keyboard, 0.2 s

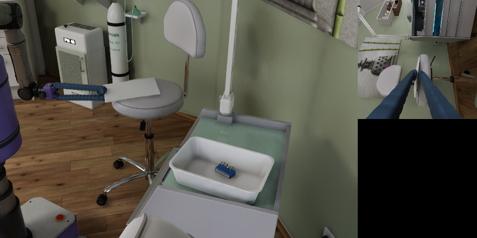R -390 882 1802, 99 -3 -12, 3 100 6, 5. Camera 1561, 1 50 87, 100 -1 0

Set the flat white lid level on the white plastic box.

> r10 k1 x5
